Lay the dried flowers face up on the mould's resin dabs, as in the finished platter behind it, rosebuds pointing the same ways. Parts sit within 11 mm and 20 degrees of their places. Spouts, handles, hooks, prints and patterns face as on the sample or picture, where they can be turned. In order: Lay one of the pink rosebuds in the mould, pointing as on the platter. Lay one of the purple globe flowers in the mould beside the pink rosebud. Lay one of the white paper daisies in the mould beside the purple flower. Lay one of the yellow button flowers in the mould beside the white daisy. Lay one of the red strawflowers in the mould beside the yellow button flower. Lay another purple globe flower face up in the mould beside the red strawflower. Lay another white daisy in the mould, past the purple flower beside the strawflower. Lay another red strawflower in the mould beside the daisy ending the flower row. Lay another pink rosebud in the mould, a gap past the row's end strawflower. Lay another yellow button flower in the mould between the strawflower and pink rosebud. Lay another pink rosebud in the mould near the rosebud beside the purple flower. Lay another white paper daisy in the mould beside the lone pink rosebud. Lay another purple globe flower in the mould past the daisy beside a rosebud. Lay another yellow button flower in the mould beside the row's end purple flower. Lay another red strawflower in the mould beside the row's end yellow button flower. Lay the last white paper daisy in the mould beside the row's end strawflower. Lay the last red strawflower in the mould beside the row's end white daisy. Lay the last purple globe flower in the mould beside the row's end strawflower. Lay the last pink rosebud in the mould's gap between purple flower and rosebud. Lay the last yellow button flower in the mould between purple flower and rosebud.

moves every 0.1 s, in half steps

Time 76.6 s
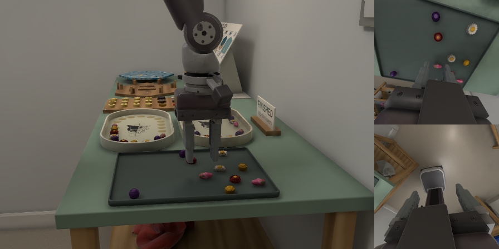C517 R425521314499600500453500412094e391404320 L507569415499600501599501513036e467453413

L513518481
L505508491
L501502498498500499500
hold
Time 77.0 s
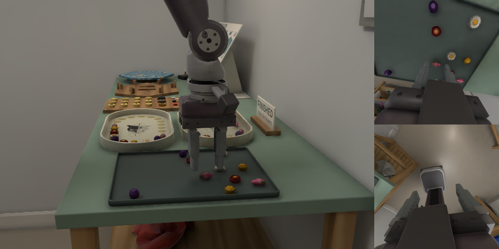C517 R425521314499600500453500412094e391404320 L509571413499600500599500513036e468457412

hold
hold
L496510499500504500500
L496522499500508500500
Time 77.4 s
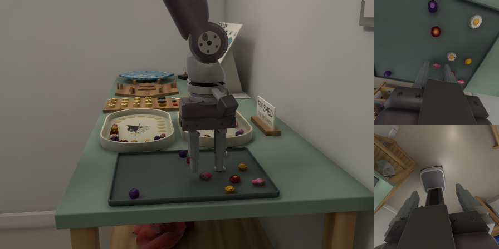C517 R425521314499600500453500412094e391404320 L509573413499600500599501511036e469457412

L496524499
L498516499501502498500
hold
hold
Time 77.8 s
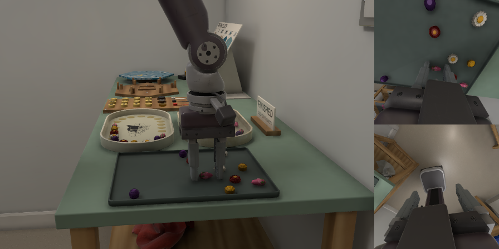C517 R425521314499600500453500412094e391404320 L509576413500600500600500509036e469461412

hold
L498498499500500500485
hold
hold
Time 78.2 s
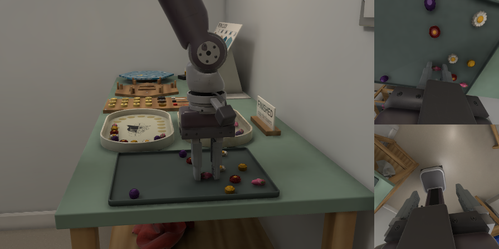C517 R425521314499600500453500412094e391404320 L509576413500600500600500509024e469461412

hold
hold
hold
L498482499
L496466501500502500500
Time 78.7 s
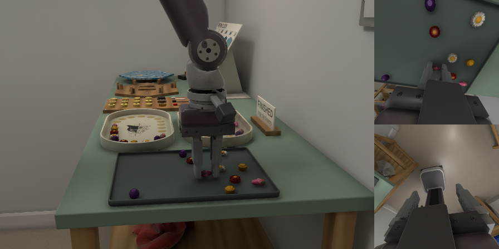C517 R425521314499600500453500412094e391404320 L509574413500600500600500509023e469460412

L493458508500508500500
L490460518500516500500
L488470532500526500500
L483482545500534500500
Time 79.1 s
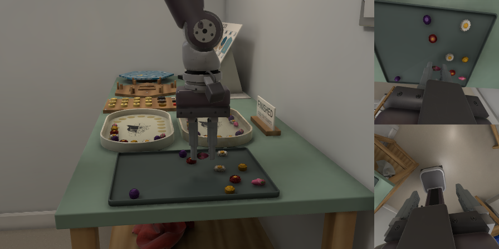C517 R425521314499600500453500412094e391404320 L507567418500600500600500495023e467453414

L479492556500538500500
L477496564502538501500
L476498566502538501500
L474498565502538501500
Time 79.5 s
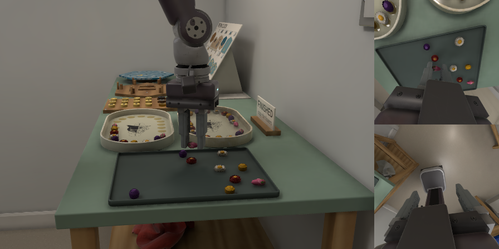C517 R425521314499600500453500412094e391404320 L503567431500600500595500467023e465451422

L476498566502538501500
L476498566502538501500
L476498566500538500500
L476498566500538500500
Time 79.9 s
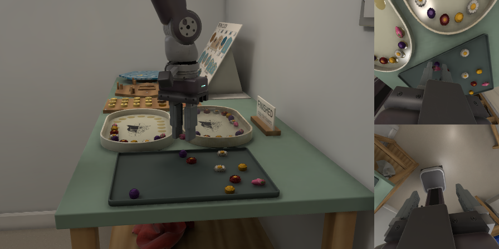C517 R425521314499600500453500412094e391404320 L498567445500600499582500443023e462451431

L474496565502538501500
L474496565503538499500
L474498565503538499500
L476498568502538501500
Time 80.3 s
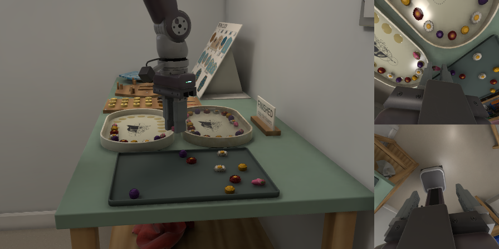C517 R425521314499600500453500412094e391404320 L493567459500600500563499422023e459451440

L476498568502538501500
L474498565502536501500
L475498563502538501500
L477496564502538501500
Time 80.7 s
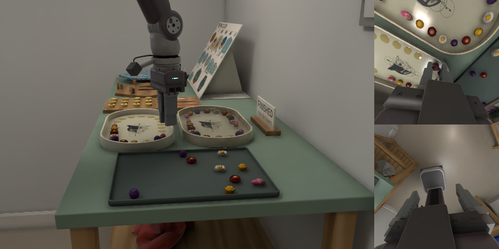C517 R425521314499600500453500412094e391404320 L489567473500600500539500408023e456452449

L476500560502538501500
L480502555502538501500
L484506541500534500500
L489510528500528500500
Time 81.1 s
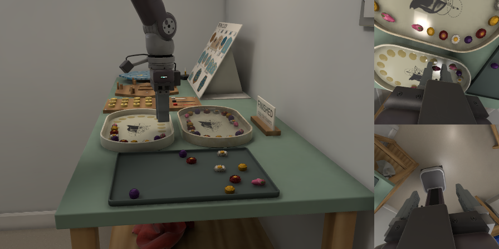C517 R425521314499600500453500412094e391404320 L486568483500600499515499401023e453455455

L493510515503518499500
L496506505503508499500
hold
L499498497500500500500
hold
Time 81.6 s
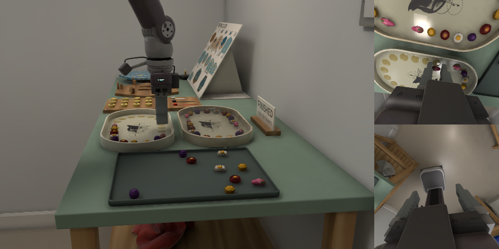C517 R425521314499600500453500412094e391404320 L485569485500600500509500400023e452457456

hold
L498510499
L498522499
L498526499
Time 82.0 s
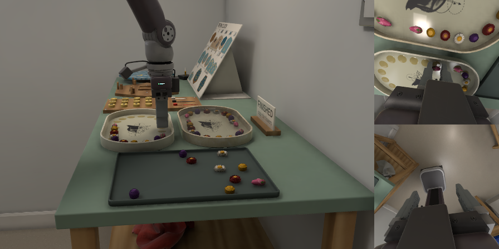C517 R425521314499600500453500412094e391404320 L485573485500600500509500400023e453459457

L498520499
L498510499
L499502497500500500506
hold
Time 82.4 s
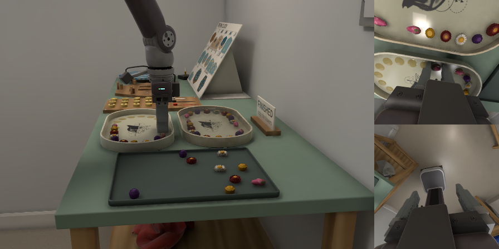C517 R425521314499600500453500412094e391404320 L485575485500600500509500400029e453462457

L498498499
hold
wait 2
L496478499
L497460497
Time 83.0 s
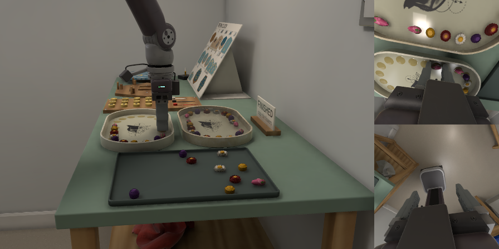C517 R425521314499600500453500412094e391404320 L485572485500600500509500400029e453461457

L504456487500494500500
L511466472500488500505
L522478452500482500500
L532488435500478500500
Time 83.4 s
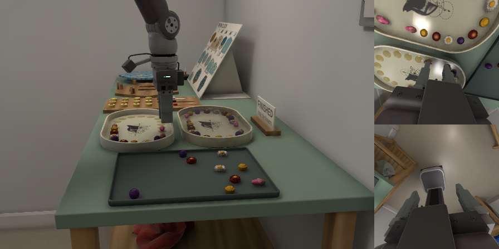C517 R425521314499600500453500412094e391404320 L489567477500600500518500402034e454454453

L539494418500476500500
L542498409498474499500
L544498403498474499500
L544498403498474499500
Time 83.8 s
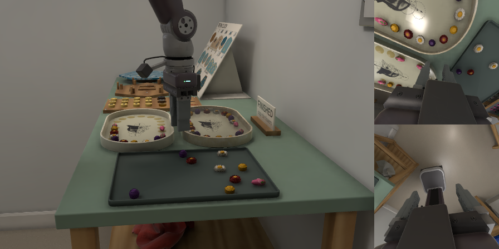C517 R425521314499600500453500412094e391404320 L498566459500600500536501407034e460453442

L547498402498474499500
L546498404499474497500
L546498404499474497500
L544498403498474499500
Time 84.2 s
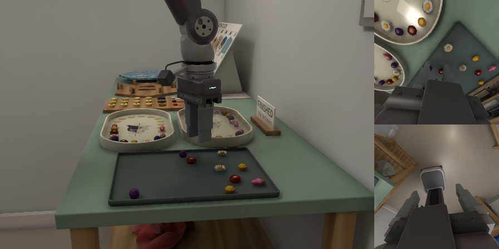C517 R425521314499600500453500412094e391404320 L508566439500600501554501416034e466453429

L542500409498476499500
L536504421498476499500
L528514440498476499500
L519522460498480499500
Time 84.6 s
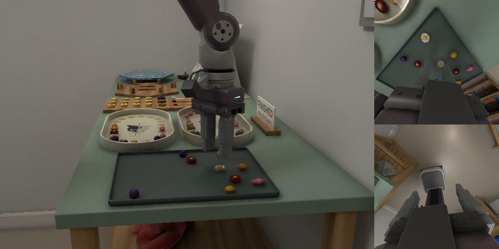C517 R425521314499600500453500412094e391404320 L515569424499600500568501426034e470457419

L509518478499488497500
L503508490
L499502497
L496498499500500500500
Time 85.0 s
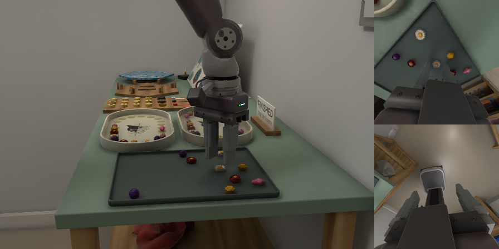C517 R425521314499600500453500412094e391404320 L516571422500600500570500429034e471460417

hold
L498498499
L498500499
L498512499
L498522499
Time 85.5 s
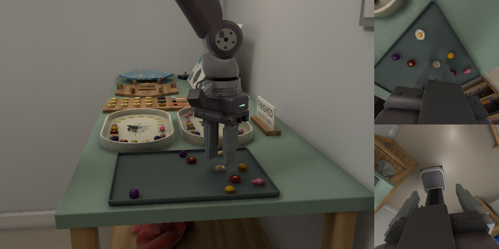C517 R425521314499600500453500412094e391404320 L516572422500600500570500429034e471461417

L496522499
L496516499
L498506499
hold
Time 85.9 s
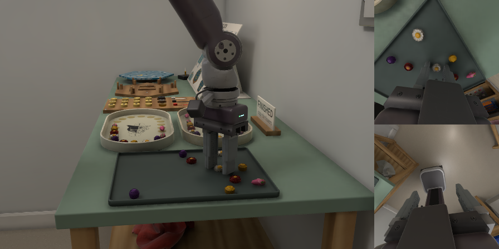C517 R425521314499600500453500412094e391404320 L516576422500600500570500429034e472465417

hold
L498498499500500500485
hold
hold
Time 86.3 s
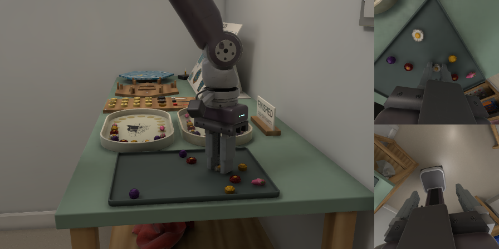C517 R425521314499600500453500412094e391404320 L516576422500600500570500429022e472465417

hold
hold
hold
L496480499
L496464501500498500500
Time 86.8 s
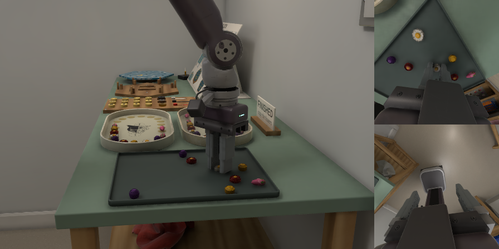C517 R425521314499600500453500412094e391404320 L516575422500600500570500429020e472464417

L492458512500494500500
L486462525500488500500
L477470545500480500500
L469482563500474500500
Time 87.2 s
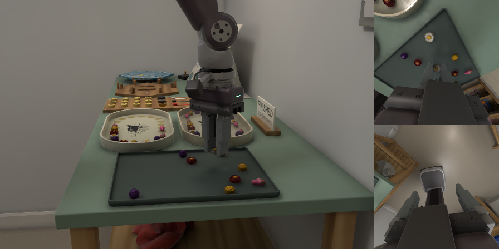C517 R425521314499600500453500412094e391404320 L514567427500600500576500435020e469456421

L460492577500472500500
L456496589500470500500
L455498593500470500500
L453498592502472501500
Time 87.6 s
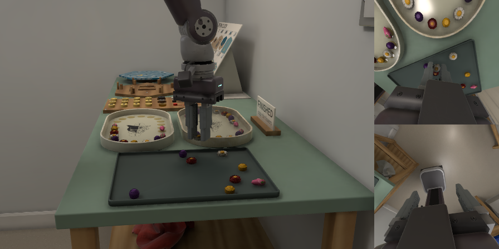C517 R425521314499600500453500412094e391404320 L506567445500600499588499453020e465453432

Re502500501 L455498593502472501500e470502553
L455498593502472501500
L453498592502472501500
L453498592502472501500
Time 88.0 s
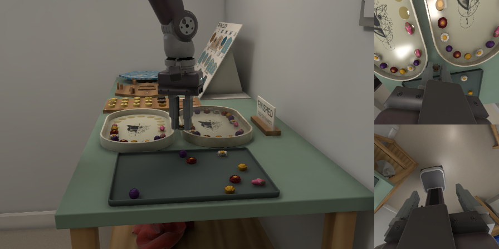C517 R425521314499600500453500412094e391404320 L497567464500600500596500472020e459454444

L455498593500472500500
L456498591500472500500
L458498583502472501500
L461500576502472501500
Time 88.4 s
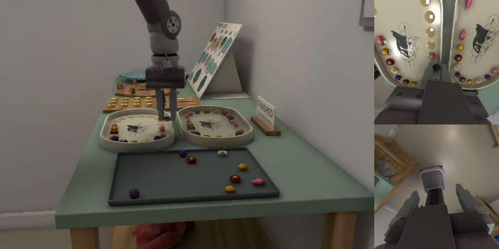C517 R425521314499600500453500412094e391404320 L488567483500600499600500492020e453456455

L471506556502474501500
L481510538502478501500
L489510520502486501500
L495506509
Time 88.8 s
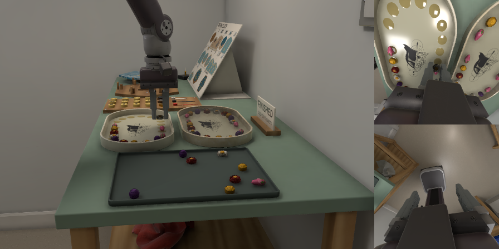C517 R425521314499600500453500412094e391404320 L484569492500600500600500508020e451459460

L497502501500498500500
hold
hold
L498510499
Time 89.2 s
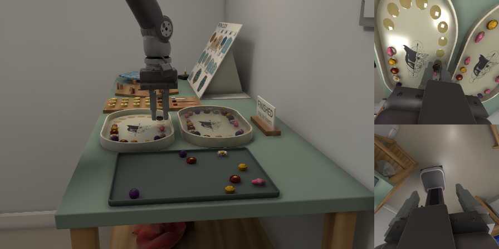C517 R425521314499600500453500412094e391404320 L483569492500600500600500509020e451460460

L500524500
L500526500
L499518497
L499510497
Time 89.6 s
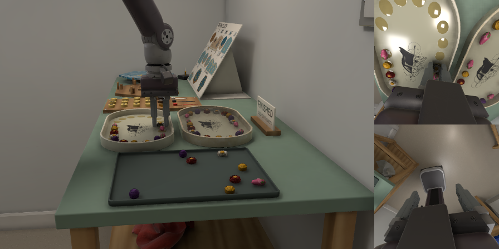C517 R425521314499600500453500412094e391404320 L484574492500600500600500509020e451464461

L498504499501500498507
L498500499
hold
hold
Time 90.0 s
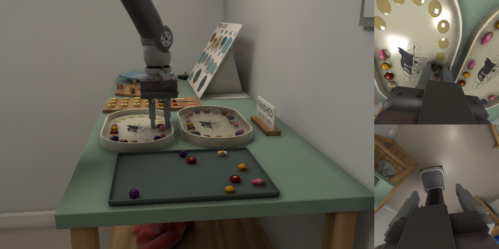C517 R425521314499600500453500412094e391404320 L484575492500600500600500509027e451465461

hold
hold
L498476499
L499458497
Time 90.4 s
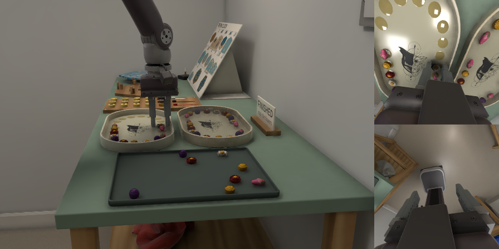C517 R425521314499600500453500412094e391404320 L484572492501600500600499509027e451463461

L500456487
L504466474
L511478453
L517488434
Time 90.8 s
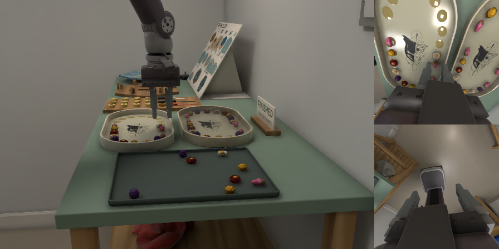C517 R425521314499600500453500412094e391404320 L486567485500600500600500509027e451456457

L520496420
L525498411
L524498407
L524498407
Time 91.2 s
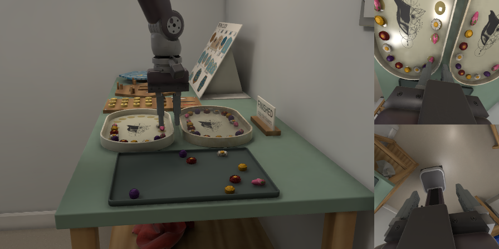C517 R425521314499600500453500412094e391404320 L491567467500600501600500509027e456452447

L525498405
L524498407
L522500413
L521504423
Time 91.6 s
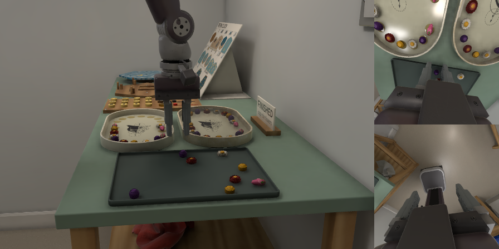C517 R425521314499600500453500412094e391404320 L496567448500600501600500509027e460450436

L515514442
L509522461
L504518480
L501510492
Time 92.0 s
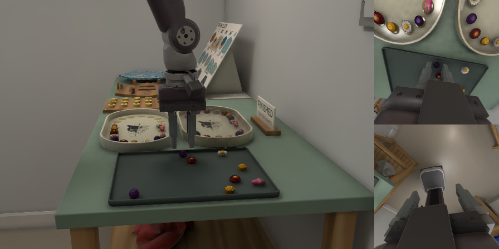C517 R425521314499600500453500412094e391404320 L498571441500600500600500509027e463453430

hold
hold
hold
L498510499
L499524497
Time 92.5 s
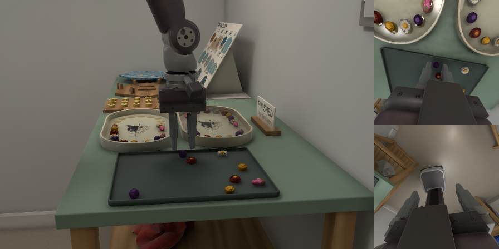C517 R425521314499600500453500412094e391404320 L498572441500600500600500509027e464454430

L499524497
L498516499
hold
hold
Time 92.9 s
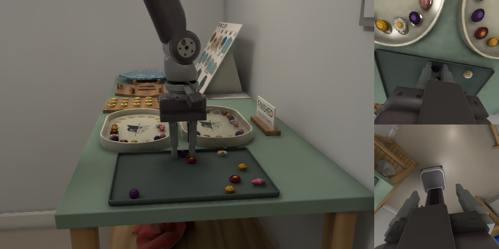C517 R425521314499600500453500412094e391404320 L498576441500600500600500509027e465458431

hold
L498498499500500500487
hold
hold
